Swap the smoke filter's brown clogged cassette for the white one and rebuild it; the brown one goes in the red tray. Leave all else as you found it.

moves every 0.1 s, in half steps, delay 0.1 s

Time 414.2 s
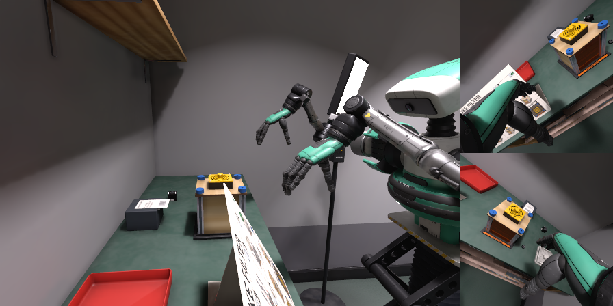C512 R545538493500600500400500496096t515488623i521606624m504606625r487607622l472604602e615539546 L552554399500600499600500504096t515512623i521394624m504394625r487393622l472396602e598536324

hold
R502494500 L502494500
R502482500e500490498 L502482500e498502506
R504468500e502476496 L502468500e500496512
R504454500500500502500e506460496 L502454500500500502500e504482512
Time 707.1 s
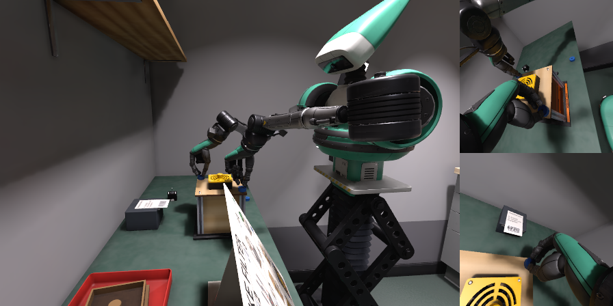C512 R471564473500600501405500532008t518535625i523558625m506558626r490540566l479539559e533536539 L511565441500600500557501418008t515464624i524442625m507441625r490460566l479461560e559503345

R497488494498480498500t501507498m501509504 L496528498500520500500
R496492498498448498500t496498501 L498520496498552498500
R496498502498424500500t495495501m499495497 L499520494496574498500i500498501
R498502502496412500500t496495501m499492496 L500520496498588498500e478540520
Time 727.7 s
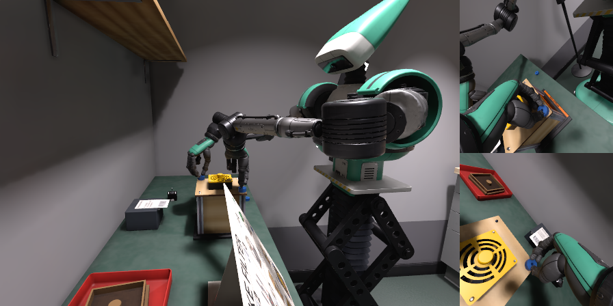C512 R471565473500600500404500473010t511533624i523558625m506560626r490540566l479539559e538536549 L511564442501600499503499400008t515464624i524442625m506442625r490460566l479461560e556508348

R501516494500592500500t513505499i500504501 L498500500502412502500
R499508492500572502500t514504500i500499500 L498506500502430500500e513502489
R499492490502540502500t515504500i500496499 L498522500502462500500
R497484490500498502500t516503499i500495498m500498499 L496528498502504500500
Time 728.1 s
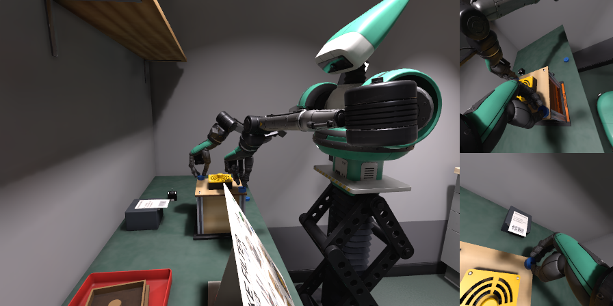C512 R471565474501600500404501529011t511535624i524563627m506560626r490540566l479539559e534537539 L511565442501600500556500417008t515464624i524442625m506442625r490460566l479461560e559507345

R495488491498454500500t511504499 L498518496500550500500
R496498500498424500500t496499500 L498518498498578500500
R498502504498410500500t490497501m500501500 L498518500498592500500t496502501
R498500502498402500500e525480557 L498516500500598500500t494504502e462522537
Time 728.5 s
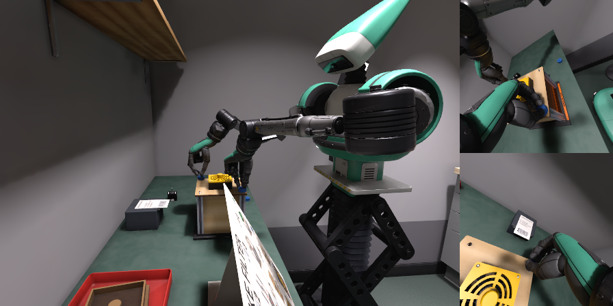C512 R471563472501600501400501493005t523538624i524558625m506558625r490540566l479539559e537536547 L511566442500600500523500403004t520461623i524441626m506443624r490460566l479461560e556509348

R498500500498398498500t495498500 L496516500502604498500t493505502e453522550
R496500500496394498500t498499500 L496516500502608498500t491507502m500497502e446522563
R494500499496390498500 L496516500502612500500t490510502m500496502e443518575
R496500500496390498500 L496516500500612500500t489512502e444510583
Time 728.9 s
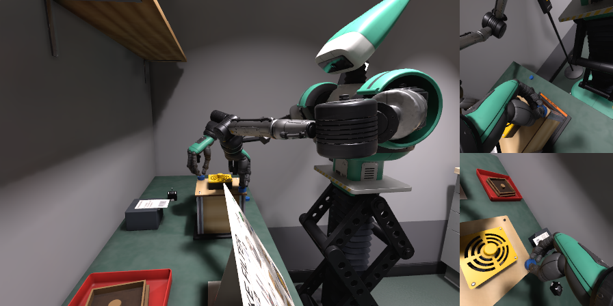C512 R471563472501600502431502428008t516535624i524558625m506559625r490540566l479539559e539532553 L511566442500600500452500412000t520457623i524442625m506445624r490460566l479461560e545512360

R496498500496390498500 L496514502500614500500t489515503m501494503e447506591
R496500500496386498500 L496514502500616498500t490516503e453502596
R496500498496384498500 L496516502500616498500t491517503m501493503e461498593
R498500498496384498500 L498516502500616500500t491517503m501493503e468474587
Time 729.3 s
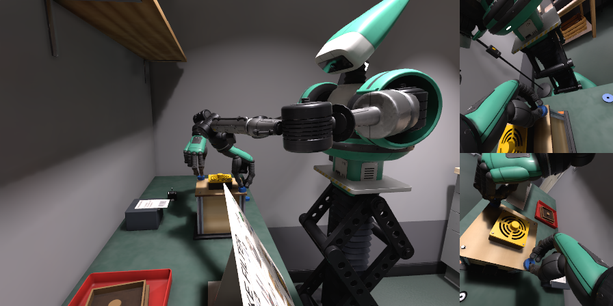C512 R471563472499600501504501400008t515535624i524558625m506559625r490540566l479539559e531529542 L511566441500600500403500474001t515459622i524441625m506444624r490460566l479461560e536511378

R498504500498402498500 L498510502500600500500t492518503m501492503e477460570
R498516500500444498500 L498494502498558498500t492519504m501492504e488460543
R500528500502498498500 L498486502498504498500t494517503m500493503e497466512
R500524502502558500500 L500488502500446500500t502501500e507480473
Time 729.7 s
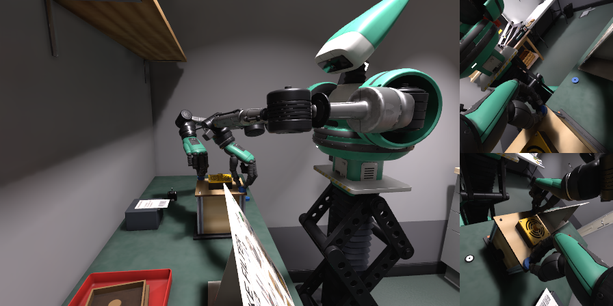C512 R471564472499600500555500417008t516536624i524558625m506559625r490540566l479539559e526526531 L511566441500600499404500528020t508474626i524442625m507438627r490460566l479461560e533503386

R502524502502598500500 L500494500502406500500t506490499m499503499e518494437
R502524502502614500500 L498498500502388498500t506489498m500505498
R502524500500616498500 L496498500502384498500
R504522500500616498500t505497502 L496500498502386498500t502496499
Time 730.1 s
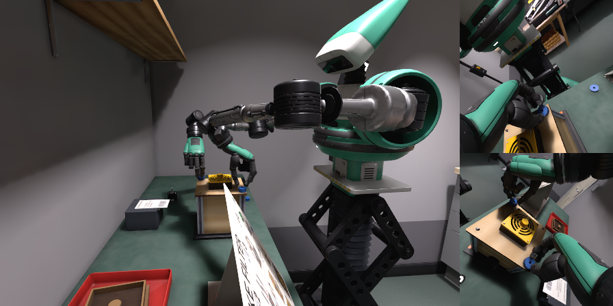C512 R470564472499600502482501402006t509538623i524558625m506559625r490540566l479539559e535531548 L511565442500600499411500454010t514466624i524442625m507441626r490460566l479461560e538503372

R506518499498600500500t508496502 L498498498502402500500
R506502499498558500500i500500501 L500496500502444500500
R508492499498522498500 L500496502502480500500
R504490498t510494502
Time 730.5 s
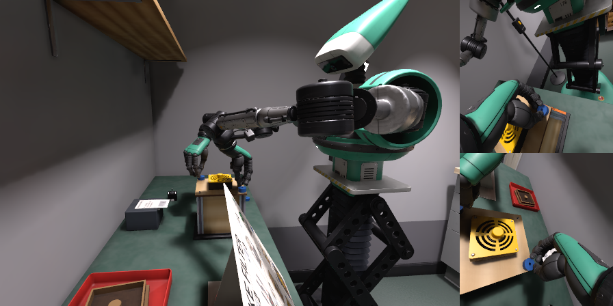C512 R470564472500600501441501420007t514537624i524558626m506559625r490540566l479539559e539531553 L511564441500600500441500420008t515465624i524442625m507441626r490460566l479461560e544504361

Rt503498501
Rt498501500
hold
Rt497502499
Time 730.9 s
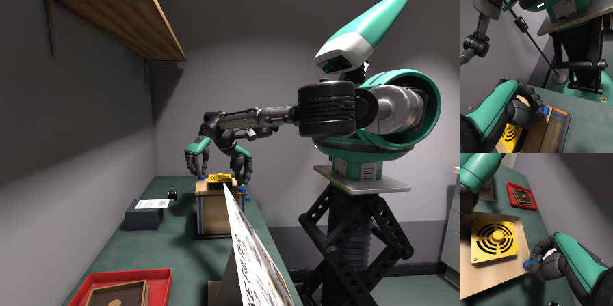C512 R471563472501600501440501420009t517534625i524558626m506559625r490540566l479539559e539531553 L511564442500600500441500419008t515465624i524442625m507441626r490460566l479461560e544504361

hold
R502498502 L502500498
R504498504
hold
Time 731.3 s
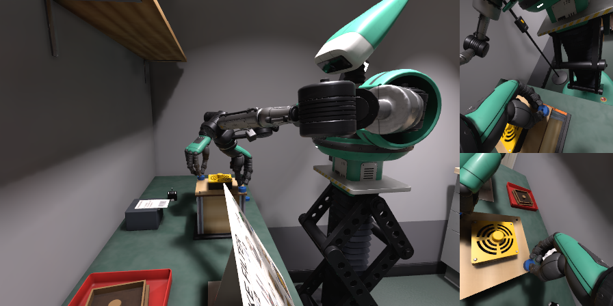C512 R471563472500600501440501420008t515536624i524558626m506559625r490540566l479539559e539531554 L511564442500600500441500419008t515465624i524442625m507441626r490460566l479461560e544504361

hold
hold
R500484500500498500500t500495500i500505499m500505500 L500484500500498500500t500506500i500495500m500495500
R506470505500494500500t500489500i500511499m500510500 L502470496500494500500t500511500i500489500m500489500
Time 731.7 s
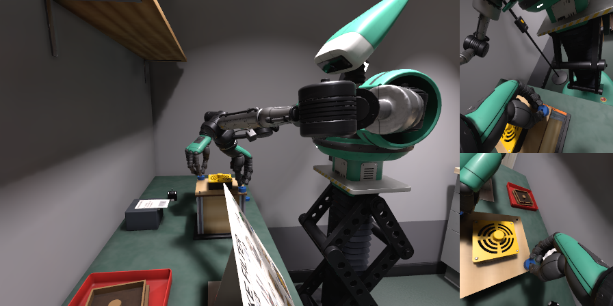C512 R471562473501600501440501420010t515535624i524559626m506560625r490540566l479539559e539530554 L511563442501600500441500419010t515466624i524441625m507440626r490460566l479461560e545503360

R526468525500486500500t500486500i500514500m500513500 L513468473500482500500t500514500i500486500m500487500e530478463
R550478547500478500500m500510500 L523478448500470500500e552480439
R570486563498472500500 L531488427500462500500e574490423
R580494572498470500500i500502500 L536496415500460500500e590498418
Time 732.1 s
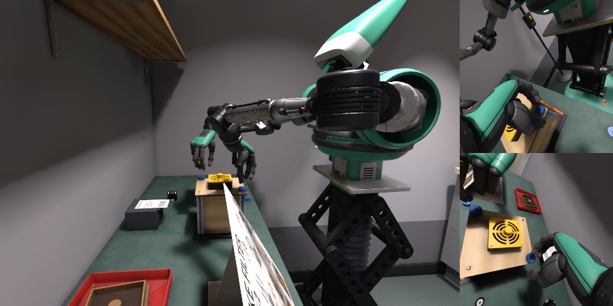C512 R480557481499600500452500412036t515521624i524572626m506573625r490540566l479539559e546527563 L515558432500600500458500409037t515479624i524427625m507427626r490460566l479461560e554500349

R581500574500470498500 L538500413500460500500e600504423
R579502576500470496500 L536504417500460500500e603510435
R579504576500468496500 L531514425500460498500e597510447
R579510576500466498500 L527522432500462498500
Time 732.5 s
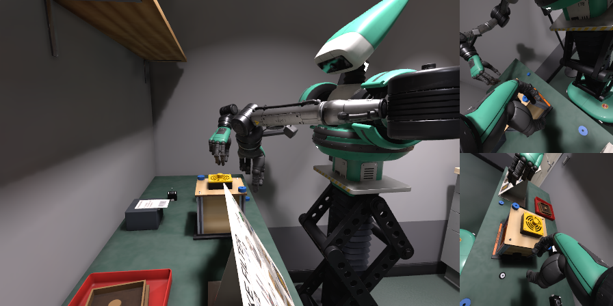C512 R498557498499600500474500403038t515521624i524573626m506573625r490540566l479539559e562521576 L523560413500600501490501401038t515479624i524427625m507427626r490460566l479461560e576501335

R578526572500464498500 L523536444500462498500
R572534567498464498500 L519544454500460500500
R563554558498462496500 L516560463498460500500
R552570547500462496500 L513568473498460500500
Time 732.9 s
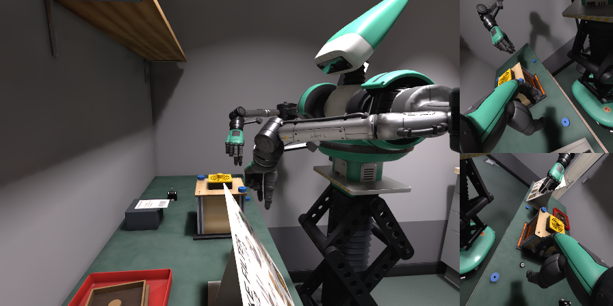C512 R511564510499600500497500400038t515521624i524573626m506574625r490540566l479539559e576511583 L527569405500600501515501401038t515479624i524427625m507427626r490460566l479461560e591505330

R539586536500462498500 L506580484500462500500
R528598527500464498500 L501588494500462500500
R517604516500466498500 L500592498500460500500
R507600509500470498500 L500590500500462502500
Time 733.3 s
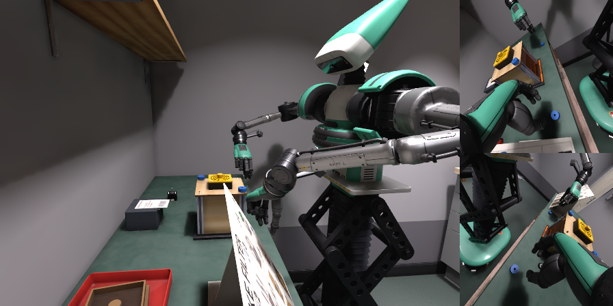C512 R517584516500600500523500403038t515521624i524573626m506574625r490540566l479539559e575516583 L527587403501600501542500409038t515479624i524427625m507427626r490460566l479461560e595509330

R504582502500478500500 L500576500500468502500e486508503
R502558500500484500500 L500554500500478502500
R502530500 L500528500500488502500
hold
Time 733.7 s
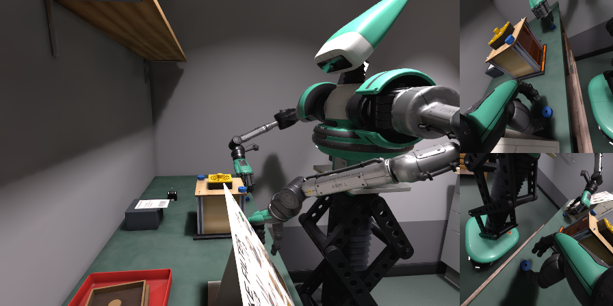C512 R517598516500600500535500406038t515521624i524573626m506574625r490540566l479539559e572523580 L527599403500600501557501418038t515479624i524427625m507427626r490460566l479461560e592510330

R500500500
hold
hold
R500510500 L500512502498500500500
R500524498 L498524504
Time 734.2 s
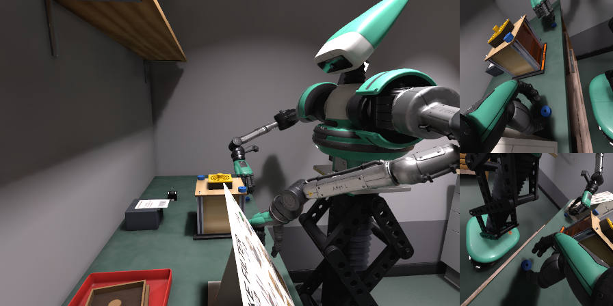C512 R517598516500600500535500406038t515521624i524573626m506574625r490540566l479539559e572524580 L527599403500600501558501418038t515479624i524427625m507427626r490460566l479461560e592511331

R500536498 L497536506
R500538500 L498538504
R500530500 L502532502
R500520500 L500520500
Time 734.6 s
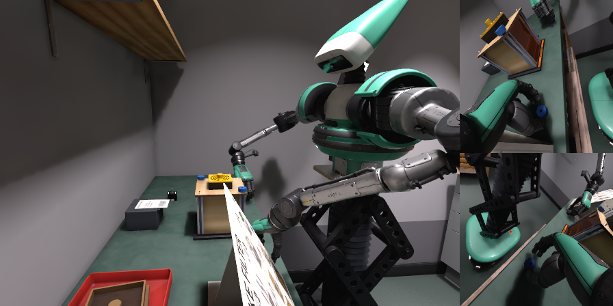C512 R517605516500600500535500406038t515521624i524573626m506574625r490540566l479539559e571527578 L527606404500600500558500418038t515479624i524427625m507427626r490460566l479461560e587513332

R502510500
L500502500
R500500500
L500500500
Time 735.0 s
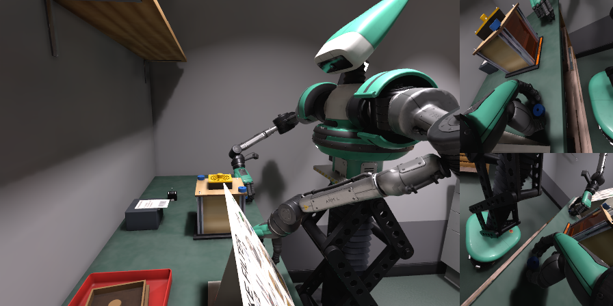C512 R517607516500600501535501406038t515521624i524573626m506574625r490540566l479539559e571528578 L527608404500600500558500418038t515479624i524427625m507427626r490460566l479461560e587514332

Rt500503500i500497500m500498500 Lt500497500i500503500m500503500
Rt500508500i500491500m500492500 Lt500492500i500508500m500509500
Rt500512500i500488500m500489500 Lt500488500i500512500m500511500
Rt500501500i500499500m500499500 Lt500496500i499502500m499502499l500500499
